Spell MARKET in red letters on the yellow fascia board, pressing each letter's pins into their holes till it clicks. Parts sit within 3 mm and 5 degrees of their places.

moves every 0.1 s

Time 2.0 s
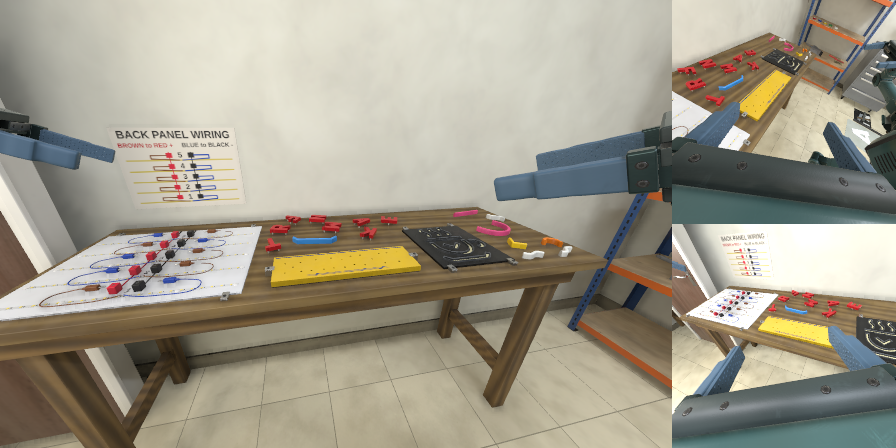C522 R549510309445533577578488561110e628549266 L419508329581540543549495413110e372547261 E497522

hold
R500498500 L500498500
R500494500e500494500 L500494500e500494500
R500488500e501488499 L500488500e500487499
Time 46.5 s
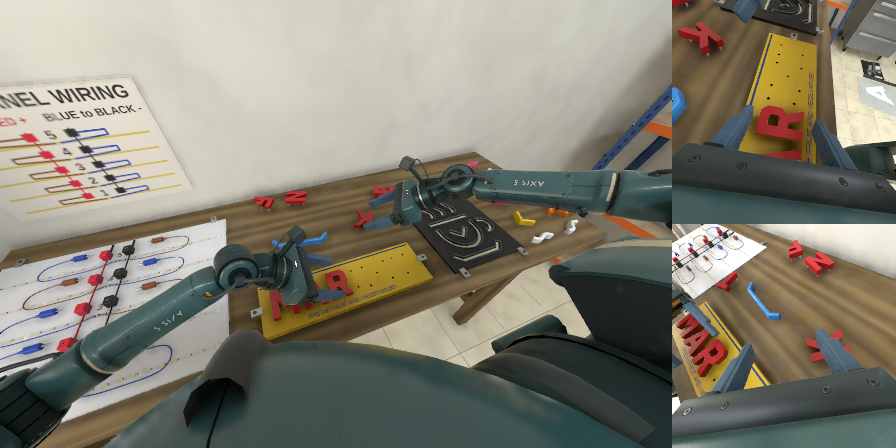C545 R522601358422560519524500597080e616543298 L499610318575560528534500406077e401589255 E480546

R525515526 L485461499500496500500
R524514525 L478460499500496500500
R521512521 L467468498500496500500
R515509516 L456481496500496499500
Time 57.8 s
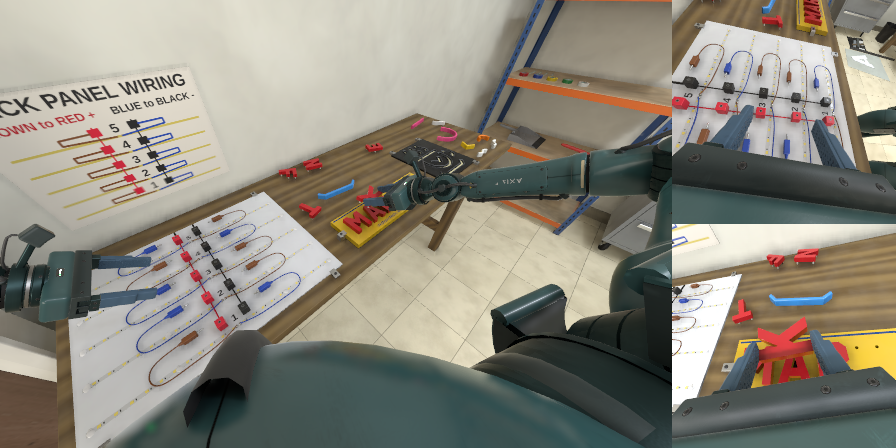C545 R526603381434552555564501577066e609536306 L408598310564560548560500420077e370561209 E480546

R506497505501508501500e492481506
R507500504501508500500e497495502
R504501503501507500500e499500501
R502500503501506500500e498500502
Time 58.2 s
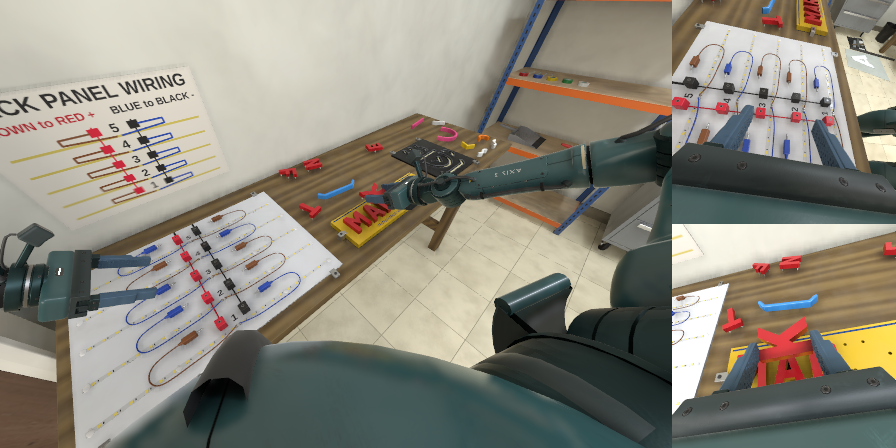C545 R529603382441551562572500569066e607531308 L408598310564560548560500420077e370561209 E480546

R502499503501506501500
R504498505501510501500
R506497507502515502500
R508498508502518502500e495503505
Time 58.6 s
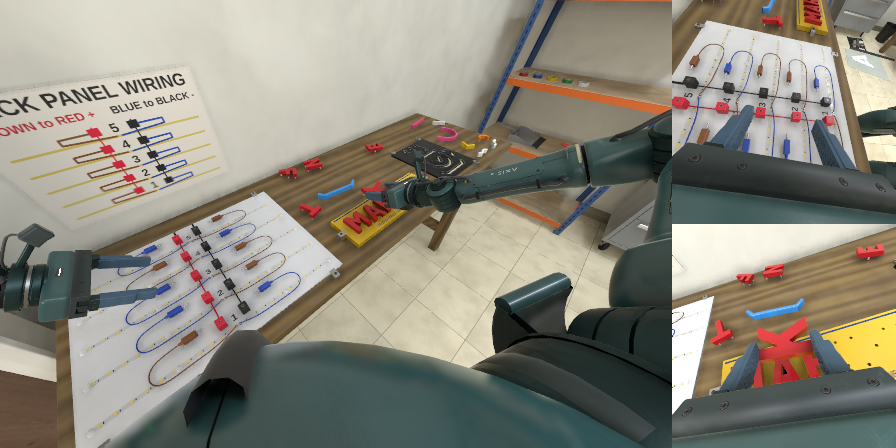C545 R531602385451548573583501555066e606530309 L408598310564560548560500420077e370561209 E480546

R508498509502519501500e496508505
R508499509502520501500e494510507
R509499508502520500500e494512507
R509499507501519500500e492511508
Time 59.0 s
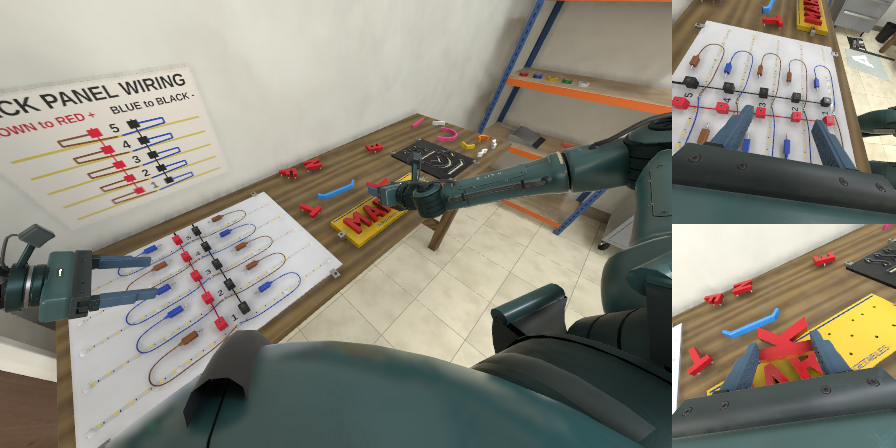C545 R534601388474546585596500529066e604534312 L408598310564560548560500420077e370561209 E480546

R509500507500519500500e492512508
R509501508499520500500e488513511
R509503507499520500500e486509512
R508502506498519500500
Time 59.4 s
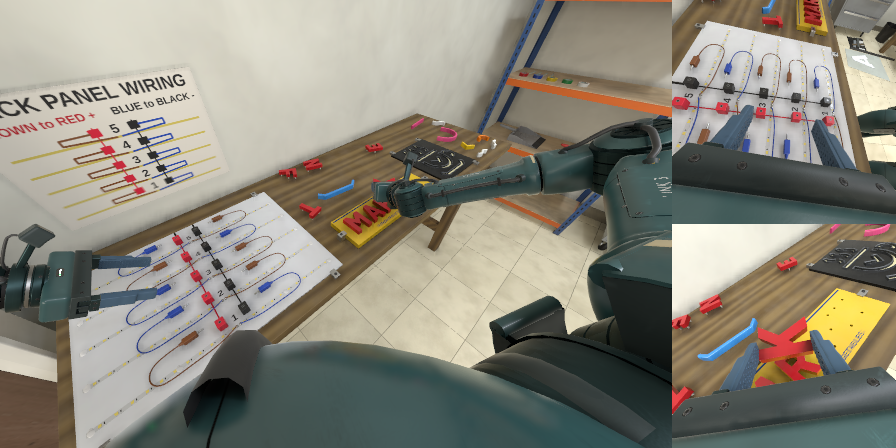C545 R538602391499547588600501501066e599538316 L408598310564560548560500420077e370561209 E480546

R509503506497519500500
R509503506497520500500
R509504505497520500500
R508505504496519501500
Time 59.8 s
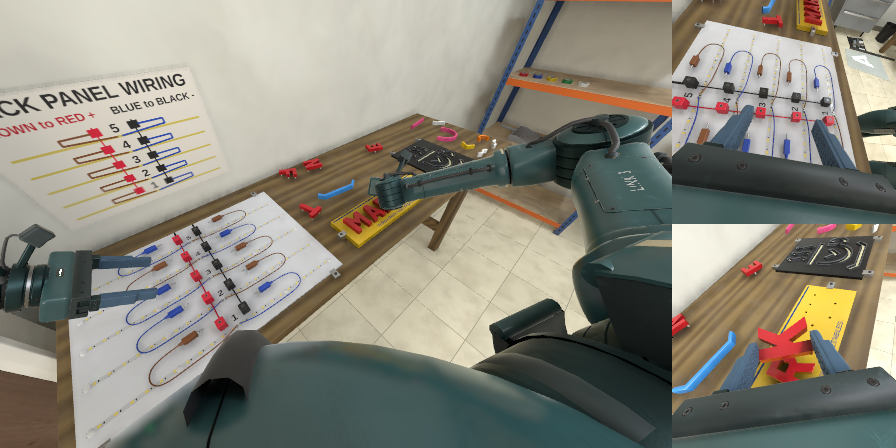C545 R542604394524552582596501472066e591539322 L408598310564560548560500420077e370561209 E480546

R508505504496519502500
R508505504497519502500
R508504504497519501500
R507505504497519502500
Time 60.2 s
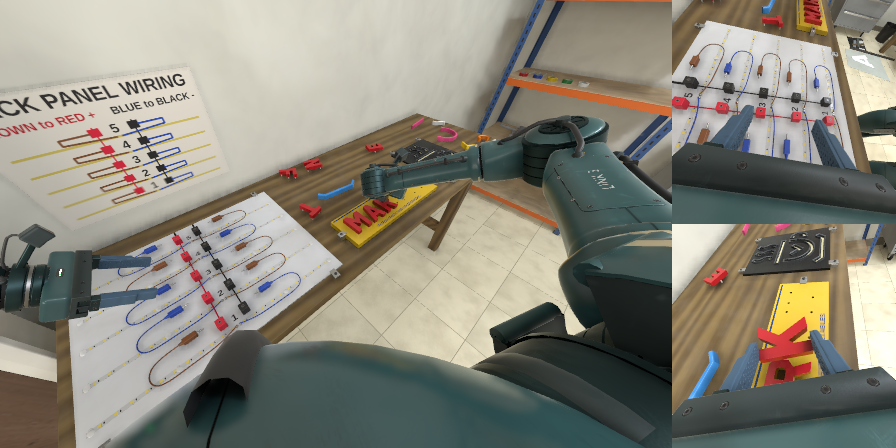C545 R546606395544557570584501446066e582541326 L408598310564560548560500420077e370561209 E480546

R507505503497519502500
R507505504498518502500
R507505505498516501500
R507507506499511501500
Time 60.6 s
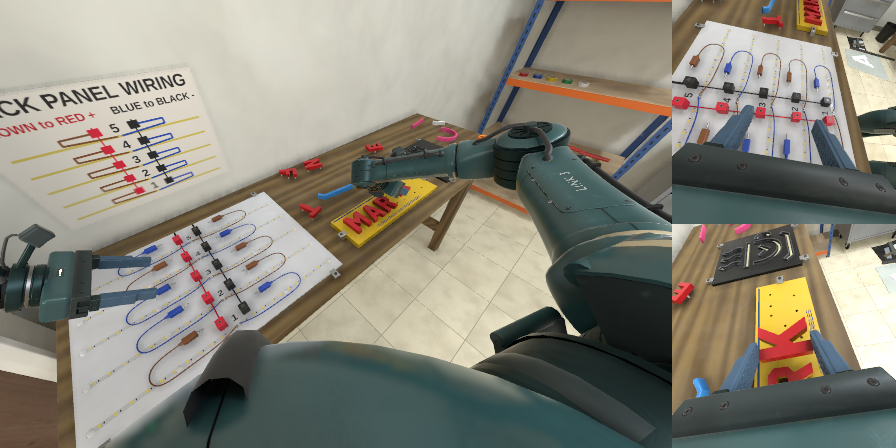C545 R549609397558560555568501427066e574544329 L408598310564560548560500420077e370561209 E480546

R507512508500505500500e489505503
R506513507
R503506504
hold
